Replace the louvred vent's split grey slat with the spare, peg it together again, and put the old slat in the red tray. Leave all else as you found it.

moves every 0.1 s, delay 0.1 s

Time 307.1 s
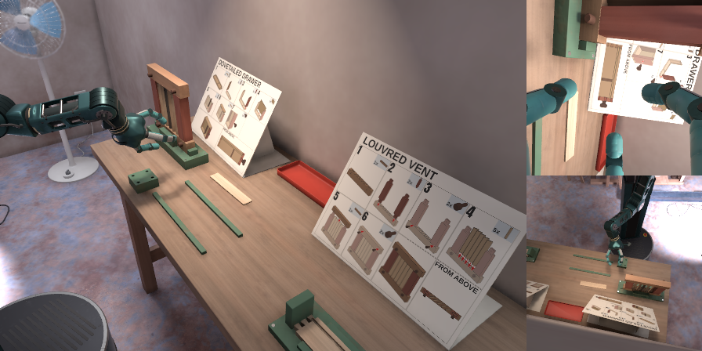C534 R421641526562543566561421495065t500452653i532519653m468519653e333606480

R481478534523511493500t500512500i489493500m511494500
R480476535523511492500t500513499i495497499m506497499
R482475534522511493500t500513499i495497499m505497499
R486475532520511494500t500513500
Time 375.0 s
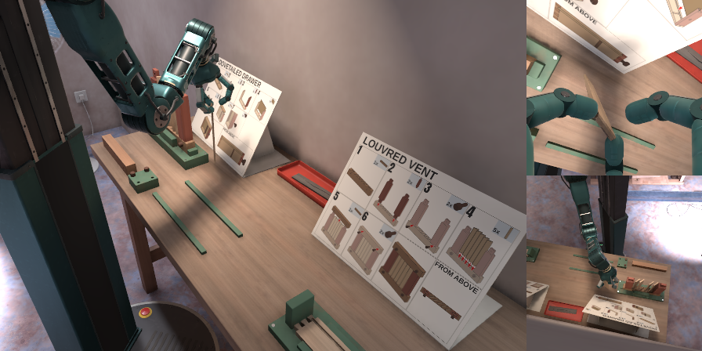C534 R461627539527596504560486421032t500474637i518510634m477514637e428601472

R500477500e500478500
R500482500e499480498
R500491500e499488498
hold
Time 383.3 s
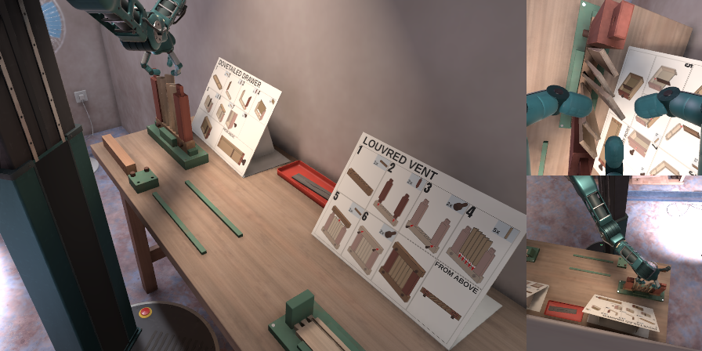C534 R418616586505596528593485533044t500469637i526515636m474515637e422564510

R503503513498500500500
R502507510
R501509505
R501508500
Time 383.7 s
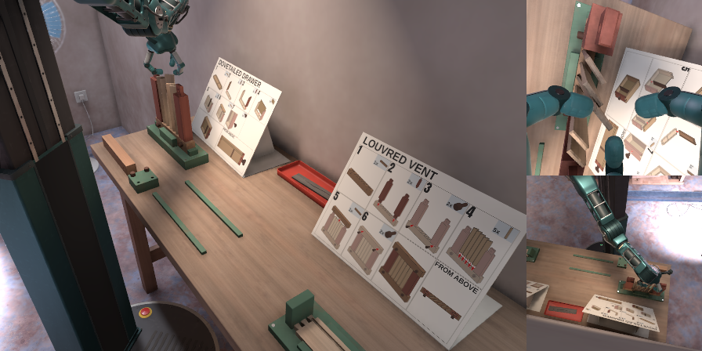C534 R419617590505596526593486533043t500470637i526515636m474515637e423556515

R500506498
R500506498t500503500i498499500m503498500
R500504500501500500500t500506500i496498500m505497500
R500501500502500500500
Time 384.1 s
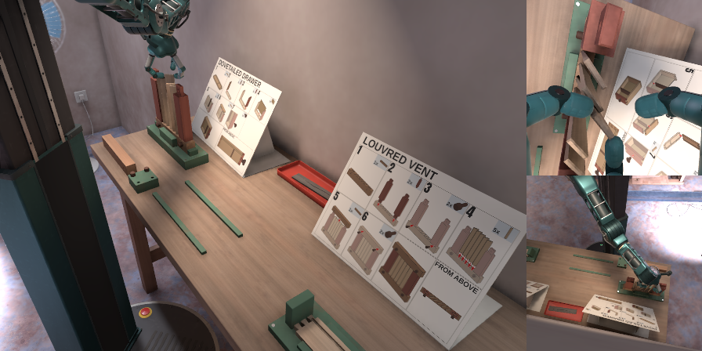C534 R419620590505596527593486533043t500471637i526515636m474515637e423556515

R500500500502500500500t500504500i496498500m505497500
Rt500498499i496498500m500500499
Rt500500499i499500500m503498498
Rt500502498i498499498m505497497
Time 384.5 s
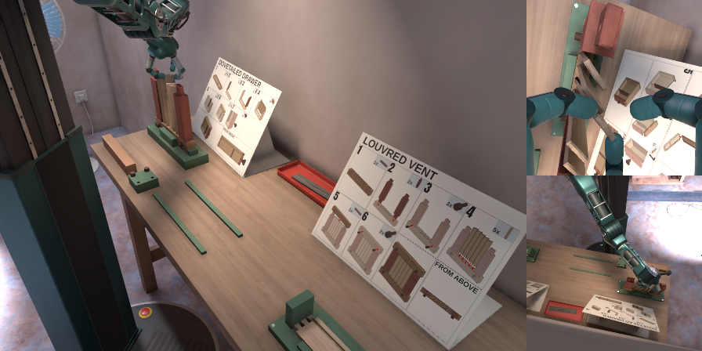C534 R419621590505596529593485533035t500474637i521512636m477513638e423558514

Rt500504498i498499498m505497497
Ri497498498
Rt500504498
Rm505497498
R500499500
R500497499
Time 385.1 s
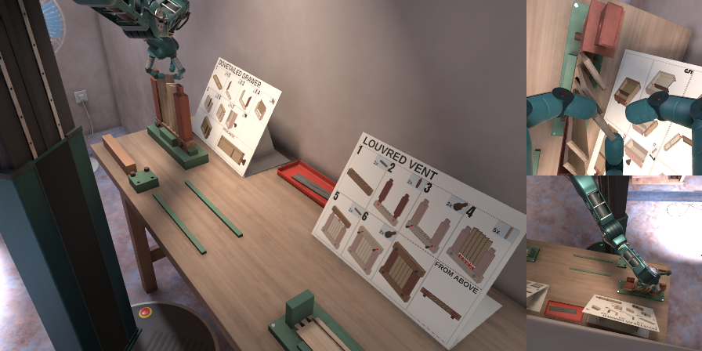C534 R419621590505596529593485533032t500473636i518510634m477513637e423558514

R499495499501500500500
R498496496503500500500
R498497492506500499500
R498498490507501499500
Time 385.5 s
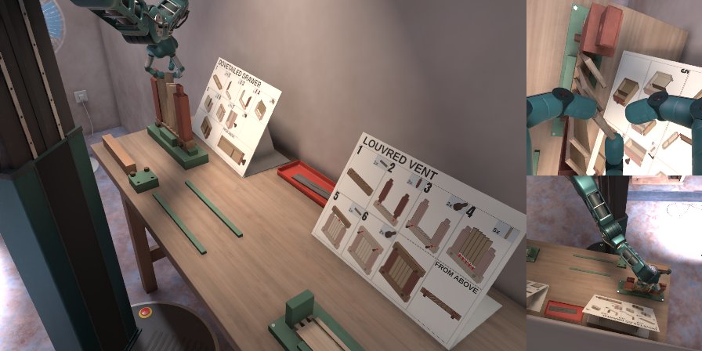C534 R419619589505595531593484532032t500473636i518510634m477513637e423561512

R498499491506501499500
R498500494504501500500
R498502496503500500500
hold
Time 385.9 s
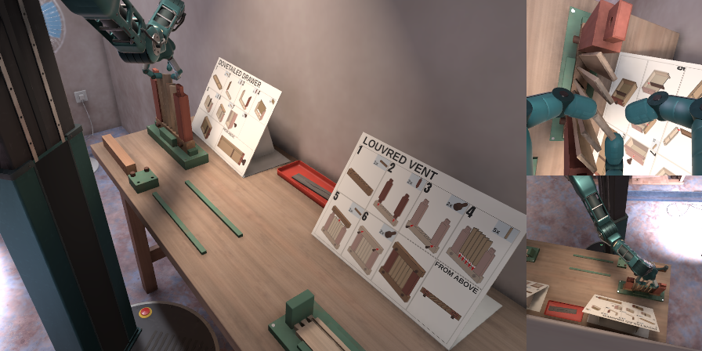C534 R418619586507592539594481530032t500473636i518510634m477513637e421571505

hold
hold
Rm505496497
hold
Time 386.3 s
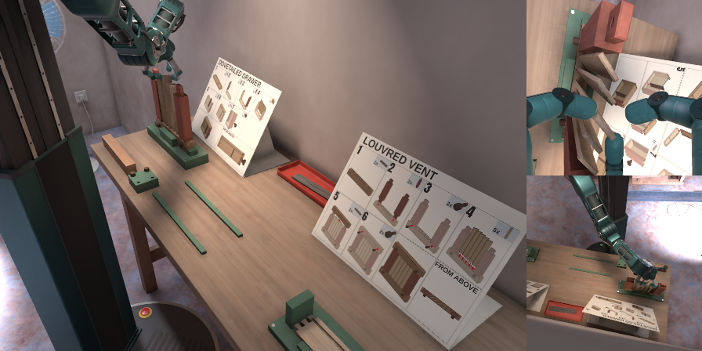C534 R418619586507592540593480530032t500473636i518510634m477513637e421572504

R502501499500502500500
R504502498500504500500
Rm505496497
Rm505496497
Rm505496497
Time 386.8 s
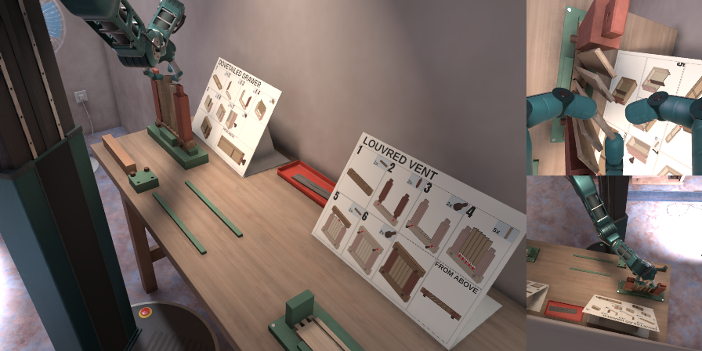C534 R419620585508592539594480527032t500473636i518510634m477513637e421573503

Rm505495497
Rm505495497
R500501500m505495497
R500502500m505495497
R500502500m505495497
R500503500m505495497
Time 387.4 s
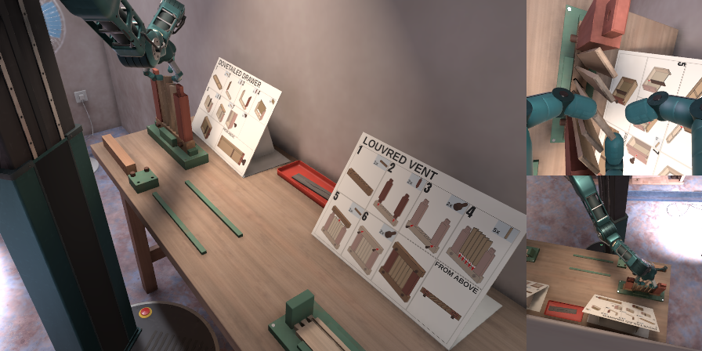C534 R419620586508592539594480527032t500473636i518510634m477513637e421573503

R500504500m505495497
R500504500t500504499m505495497
Rm505495497
Rm505495497
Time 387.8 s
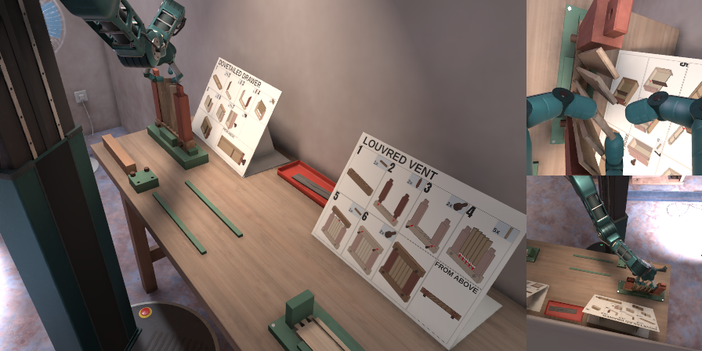C534 R419622586508592539594480527032t500473636i518510634m477513637e421573503

Rm505495497
Rm505495497
Rm505495497
R500498500m505495497
R500497500m505495497
R500497500m505495497
Rm504495496
Rm504495496
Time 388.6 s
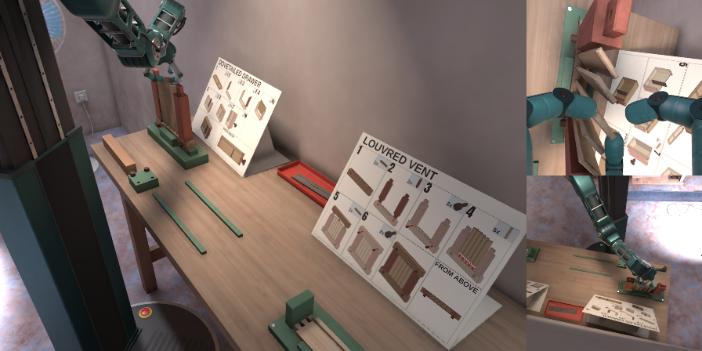C534 R419621586508592539594480527032t500473637i518510634m477513637e421573503

Rm504495497
Rm504495497
R501498500m504495497
R501498499m504495497
R501499499m504494497
R500503499m504494497
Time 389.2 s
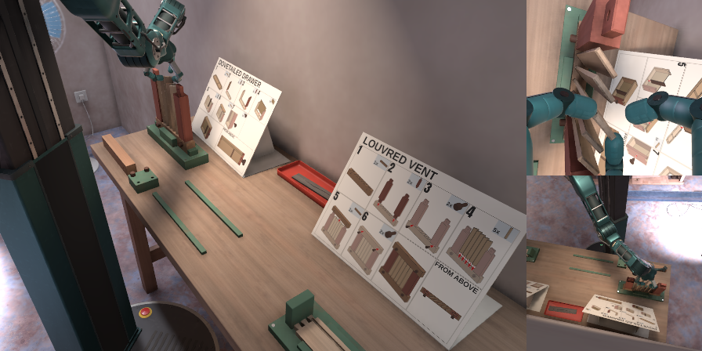C534 R419620586508592540594480527032t500473637i518510634m477513637e421573503

R500504500m504494497
R500504500m504494497
Rm504494497
Rm504494497
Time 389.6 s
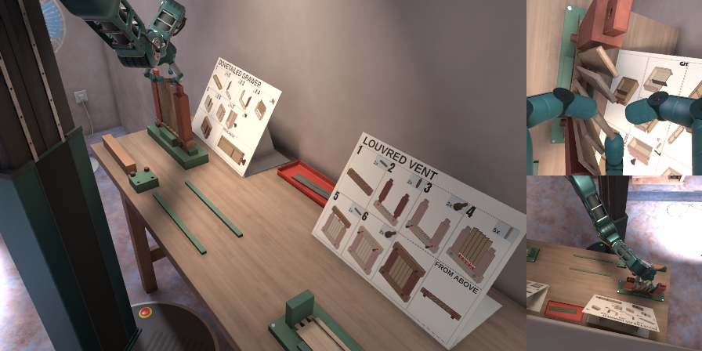C534 R419622585508592539594480527032t500473637i518510634m477513637e421573503

Rm504494497
Rm504494497
Rm504494497
R500501500m504494497
Rm504494497
R500502500m504494497
R500502500t500503499m503496498
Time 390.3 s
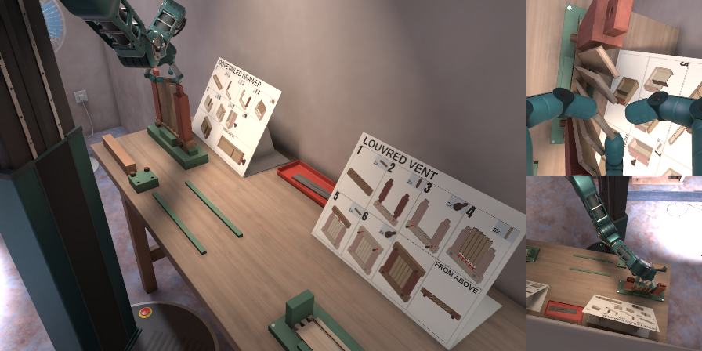C534 R419622585508592539594480527032t500473637i518510634m477513637e421573502

Rt500501499m501499499
Rt500499500m499500500
R500495499t500498500i501501500m499501500
R500489499t500498500i502501500m498501500
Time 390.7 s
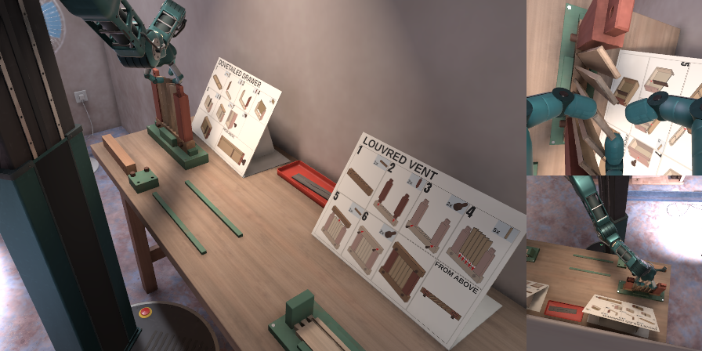C534 R419622585508592539594480527033t500473637i518510634m477513637e421573502

R500483500t500497500i503502500m498501500
R500482500t500497500i506504501m497502500
R500488500t500498500i506504502
R500496500m499501499
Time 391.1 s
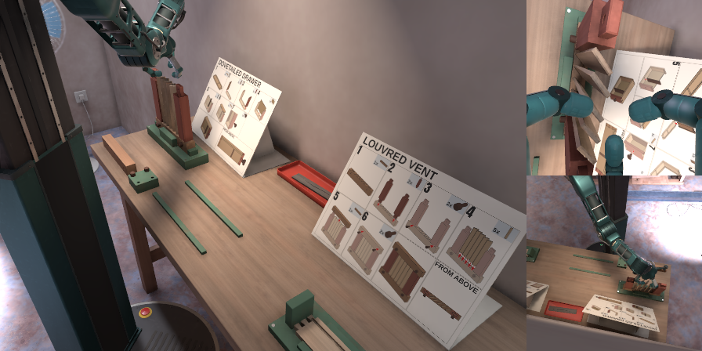C534 R419616585508592539594480527040t500470637i522513635m474515637e421572503

Ri503502501
Ri502501501
R499500500500499500500t500501500
R496500503501493499500
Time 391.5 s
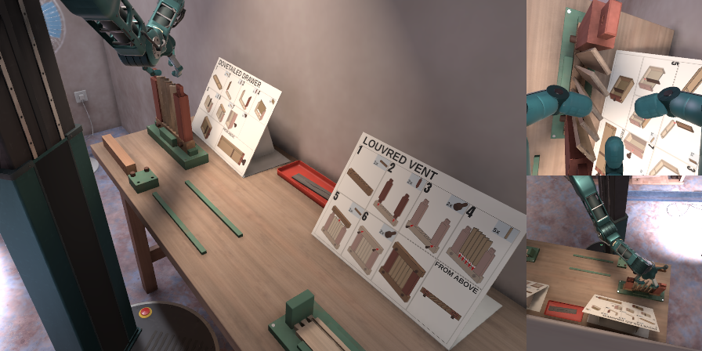C534 R419616585508592539594480527044t500469637i526515636m474515636e421572503

R493500505503485498500
R492501506503481497500
R492502506503481497500
R491501507503481498500
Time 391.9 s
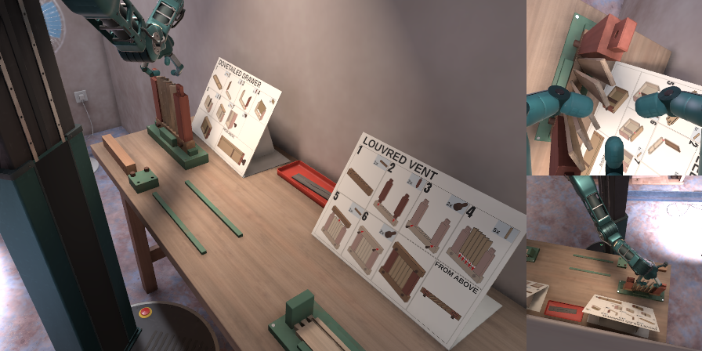C534 R416616588502590543586476545044t500470637i526515636m474515636e421570505

R492501507503481498500
R492501506503481497500
R492501506503481497500
R492503506503482498500
